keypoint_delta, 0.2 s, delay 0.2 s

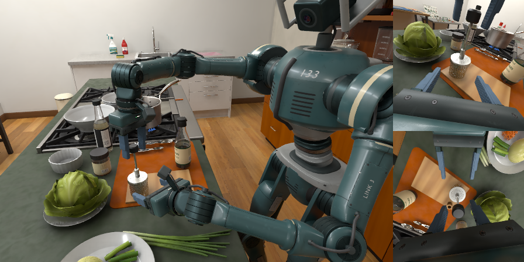R -178 345 593, -4 100 -1, -52 -3 -86, 52. L -134 450 547, -67 31 68, 71 0 70, 82. Base. Camera 513, 0 44 90, 100 1 0

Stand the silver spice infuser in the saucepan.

R510502508422499492536497477 L530451470500500500500500500 B500500500
